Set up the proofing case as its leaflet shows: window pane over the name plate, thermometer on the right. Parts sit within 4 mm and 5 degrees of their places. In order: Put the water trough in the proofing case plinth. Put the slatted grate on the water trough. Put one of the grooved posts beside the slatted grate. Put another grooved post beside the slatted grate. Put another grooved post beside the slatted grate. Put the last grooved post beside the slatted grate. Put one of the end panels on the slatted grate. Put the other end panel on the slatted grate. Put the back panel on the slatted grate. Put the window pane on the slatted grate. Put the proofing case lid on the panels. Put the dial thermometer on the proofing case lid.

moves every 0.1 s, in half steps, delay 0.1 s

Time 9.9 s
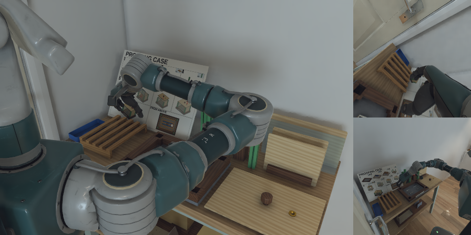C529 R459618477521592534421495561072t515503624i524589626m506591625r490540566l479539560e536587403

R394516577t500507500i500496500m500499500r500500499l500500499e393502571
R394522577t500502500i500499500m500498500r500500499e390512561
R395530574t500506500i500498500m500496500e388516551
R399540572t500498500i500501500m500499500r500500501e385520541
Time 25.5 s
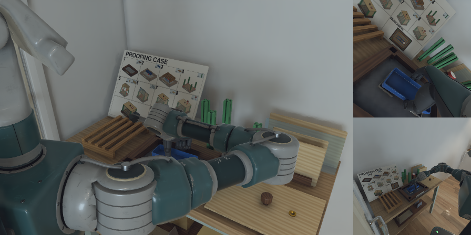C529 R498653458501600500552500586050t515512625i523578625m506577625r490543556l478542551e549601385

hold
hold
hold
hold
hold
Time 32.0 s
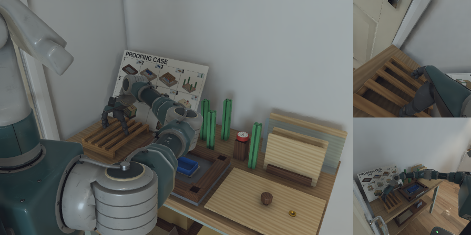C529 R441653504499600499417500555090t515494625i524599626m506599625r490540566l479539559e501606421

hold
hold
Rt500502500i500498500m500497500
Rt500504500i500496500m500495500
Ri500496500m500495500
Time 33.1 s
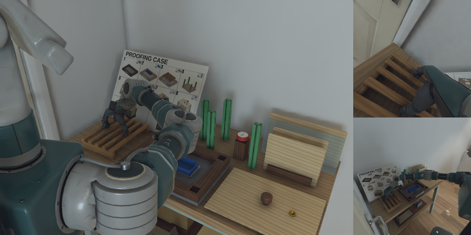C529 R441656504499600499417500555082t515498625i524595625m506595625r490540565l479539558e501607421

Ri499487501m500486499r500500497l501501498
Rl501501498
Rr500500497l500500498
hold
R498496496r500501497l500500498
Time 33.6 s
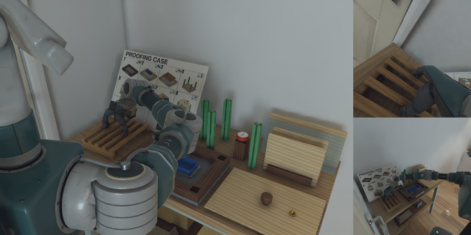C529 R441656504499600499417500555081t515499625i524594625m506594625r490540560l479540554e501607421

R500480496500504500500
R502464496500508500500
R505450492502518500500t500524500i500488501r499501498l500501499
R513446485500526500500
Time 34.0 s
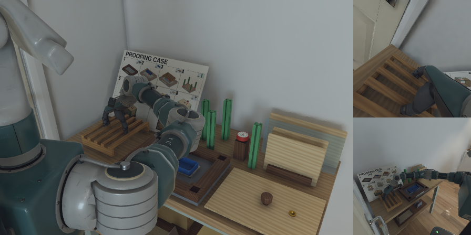C529 R442651503499600499419500559081t515499625i523594626m506594625r490541558l479540552e503606421

R528446474500534500500
R539450465500540500500r500501499l500501499e566460477
R551456456500544500500e574460468
R556464449498546500500e571470462
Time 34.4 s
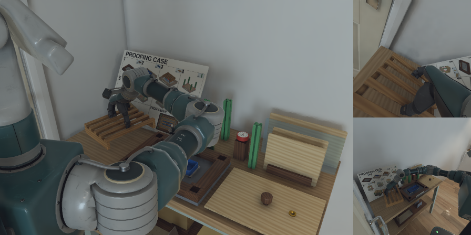C529 R449641498499600500437499578080t515499625i524594626m507594625r490542556l478542551e515599417

R562474443498550500500
R568478441498552498500
R573482438498554498500
R575486436498554500500
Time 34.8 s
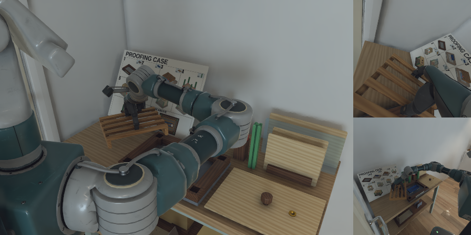C529 R463635486500600500469500595081t515499625i524594626m507594625r490542556l478542551e530594408

R575490434498556500500
R575492434498556500500
R577496436498556498500e540490453
R577498436498556498500e540492451
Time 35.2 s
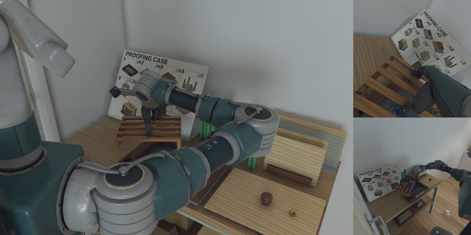C529 R480634472499600501510500600080t515499625i524594626m507594625r490542556l478542551e541592397

R573506438498554498500e531498457
R568516443498550498500e525506462
R551524456498542498500e518510473
R532530471498532500500e509512485
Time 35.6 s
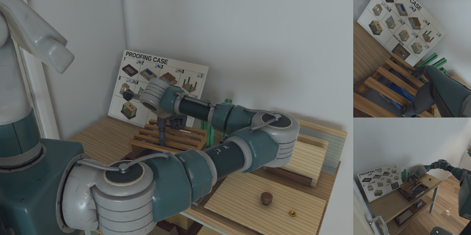C529 R495636460500600501546499589080t515499625i524594626m507594625r490542556l478542551e549591387

R513530487498518500500
R502522496498508498500
R498512496
Rt502524501i499488501r500501500
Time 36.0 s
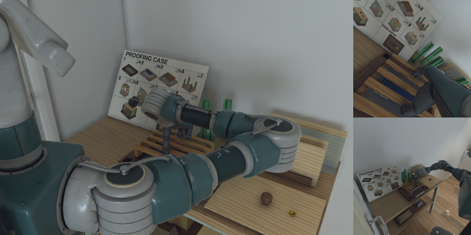C529 R498642458500600500556500583080t515499625i524594626m507594625r490542556l478542551e550594386

R498498498
hold
hold
hold
hold
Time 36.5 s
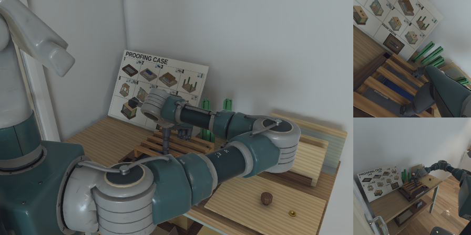C529 R498642457500600499556500583081t516499625i524594626m507594625r490543556l478542551e549594386

hold
R500506498502500502500
R502516496
R502522496502500502500
R498522498
R498526498
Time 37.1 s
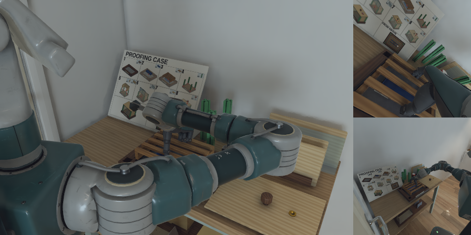C529 R499645457499600501556500583081t516499625i524594626m507594625r490543556l478542551e550596385

R498528498
R498526498t500524500
R498520498
hold
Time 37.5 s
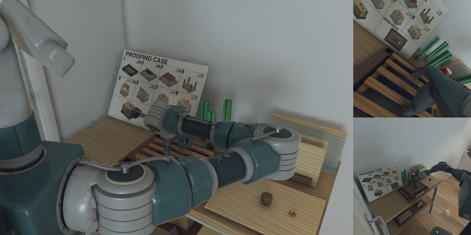C529 R499651457499600501556500583081t516499625i524594626m507594625r490543556l478542551e550599384

R498502498
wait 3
R498500498t500512501i500494501m500493500
Rt500501500i500501500m500500501
Rt500499500m500501500
Rt500499500i500501500m500502500
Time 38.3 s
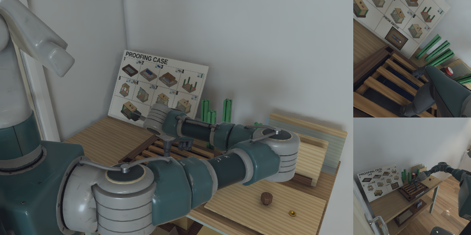C529 R499652457499600501556500583084t516497624i524596626m507595625r490543556l478542551e550599384

Rt500498500i500502500
Rm500502500
Rm500503500
hold
R498492500t500501500
R498478500
R498472500m500502499
Rm500502500r500499502l500499501
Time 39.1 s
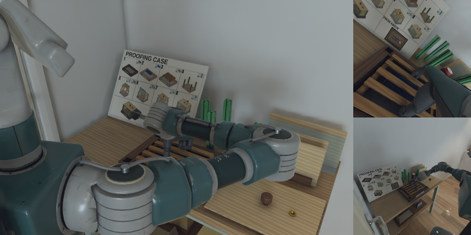C529 R499651457499600501556500583087t516496624i524598625m507598625r490543556l478542551e550599384

Rt500499500i500501500m500501500r500500503l500500503
Rr500499504l500499504
Rt499499500l501497504
R498482498t499506500i500494500m500494500r500498507l501498506
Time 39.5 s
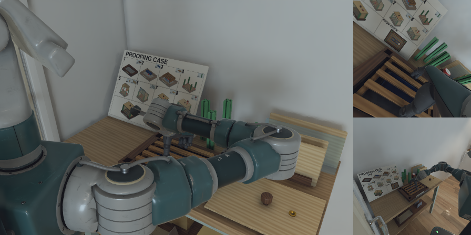C529 R499649457499600501556500583089t516495624i524599625m507600625r490542559l478541554e550598384

R498450500t500512500i500488500m500488500e502476500
R505420510500502498500t500512500i500489500m500487500e498460506
R514400523500506498500t500511500i500489500m500488500e497452510
R528398544500510498500t500511500i500489500m500488500
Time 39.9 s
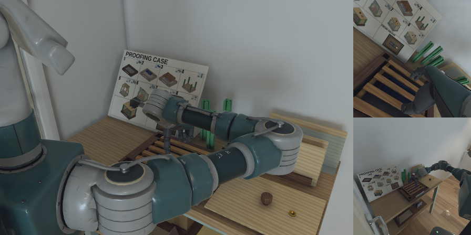C529 R499639458499600501557500582068t515505625i524588626m507589625r490540566l479539559e550593385

R544408571502510498500t500511500i500488500m500488500
R557430590500510498500t500510500i500495500m500494500
R564448599500510498500t500502500i500495500m500495500
R564464601502510498500t500503500e471482536
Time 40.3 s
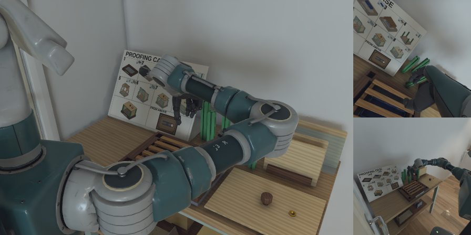C529 R508621472500600501562500578042t515518625i524576626m507575625r490541566l479539560e547586390

R564478597502510498500
R557488586502510498500t500510498i499494499m499495499r500500498l500500498
R546494571502508498500t500502500i499498500m500499500r500499500l501500500
R534496553t500499500i500501500r500500501
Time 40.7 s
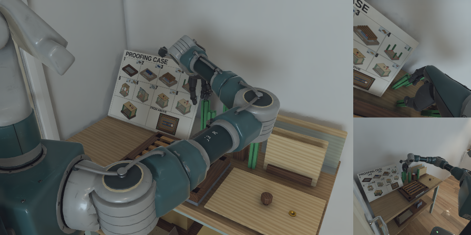C529 R521615492499600500568501574035t515522624i524572625m506572625r490541566l479539559e539583399

R525498536504504498500r500500501l500500501
R514498521
hold
hold
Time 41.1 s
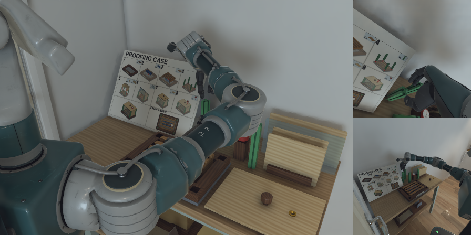C529 R527615501500600501570500571036t515522624i524572625m507572625r490540566l479539560e534582404

R498500498
hold
hold
R496498498
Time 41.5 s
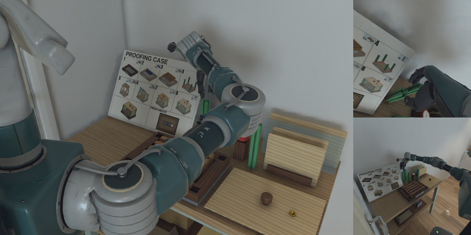C529 R528615501500600501570499571036t515521624i524573625m507572625r490540566l478539560e534583404

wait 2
R498498498
R498500498
R496508496500494500500
R492520497500488500500
R494532496500486500500
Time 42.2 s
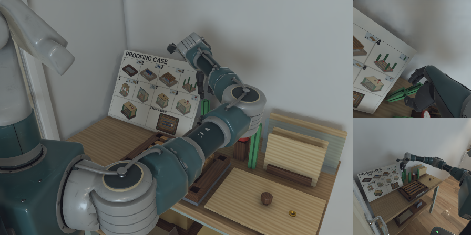C529 R527616501500600501568499573036t515521624i524573625m507572625r490540566l478539560e535583404

R496538496500490500500e508514495
R496536496
R496526496500498500500
R496516498
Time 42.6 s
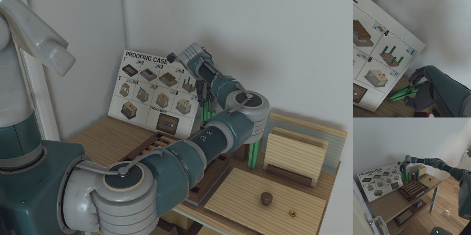C529 R527624501500600501563499577036t515521624i524573625m507572625r490540566l478539560e537586402

hold
hold
hold
Rt500505500i500495500m500495500
hold
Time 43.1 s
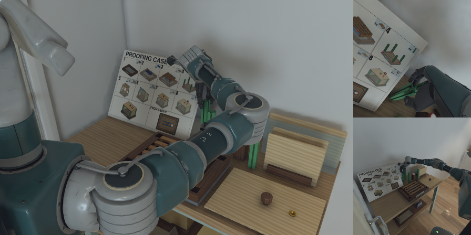C529 R527626501500600501563499578036t515521624i524572625m507572625r490540566l478539560e537587402

Rt500505500i500495500m500495500
Rt500504500i500495500m500495500
Rt500504500i500495500m500495500
Rt500504500i500495500m500495500
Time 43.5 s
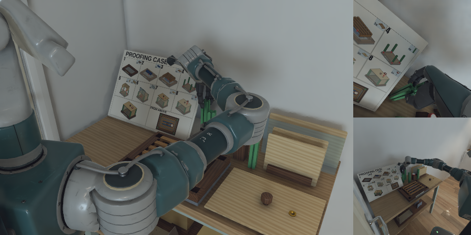C529 R527626501500600501563499578023t515528624i524565626m507565625r490540566l478539560e537587402

Rt500499500i500494500m500501500
Rt500507498i499497499m499497499
Rt501515495i499494497m499494497r500500497l501500497
Rt502522493i498492497m499491496
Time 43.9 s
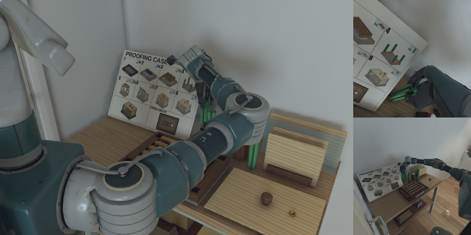C529 R527625501500600501563499578020t515528624i524563626m506563625r490540566l478539560e537587402

Rr500500497
Rt502519494i498490497r500500497l501500498
Rm500491497l501500498
Rr500500497l500500498
Ri499490497r500500497l500500498
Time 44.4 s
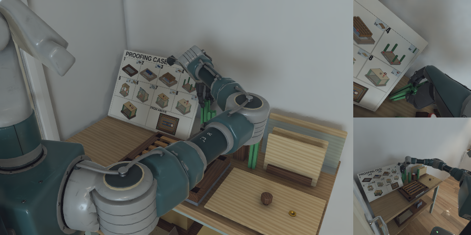C529 R526626501500600501563499578018t515530624i523563625m506563625r490540561l479539556e537587402

R498486498
R498464498r500501497l500501498
R496436494
R489412489
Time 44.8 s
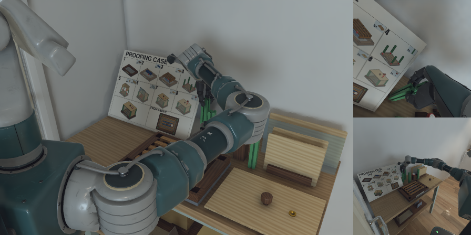C529 R527623501500600501563499577018t515529624i524563625m506563625r491540558l479540553e537586402

R468410470500498500500r499501499l500501499
R431428443500494500500e511468485
R401456434498492498500e507474487
R382476447498492498500r500502499l500501499
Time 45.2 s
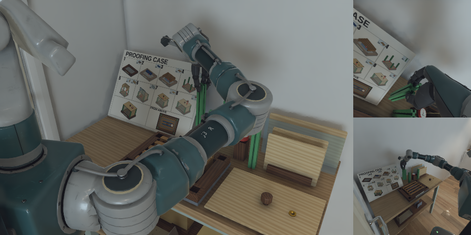C529 R520606495500600501562499579018t515529624i524563625m506563625r490541557l478541552e537579400

R370494478498494500500
R370504510500494500500
R390518527500494500500e438498551
R420530528498494500500
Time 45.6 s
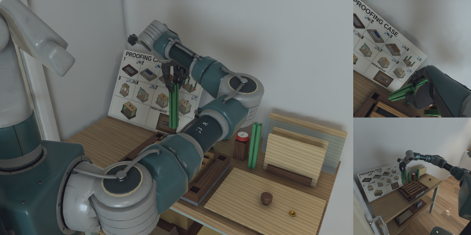C529 R494604489501600501558499582018t515529624i524563625m506563625r490543556l478542551e531577406

R453532520
R479528508
R494516500
R498508496
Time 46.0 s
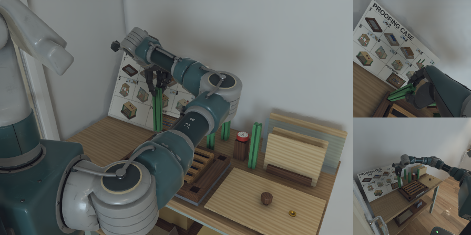C529 R483610494501600500555500583018t515530624i524563625m506563625r490543556l478542551e523578412

hold
hold
hold
hold
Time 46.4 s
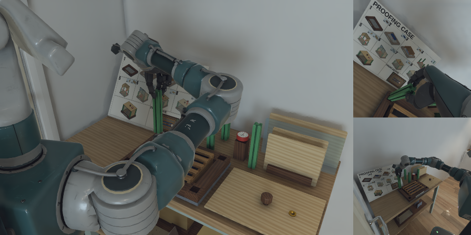C529 R483612494501600500555499583018t515530624i524563625m506563625r490543556l478542551e523579412

R498496498
hold
hold
hold
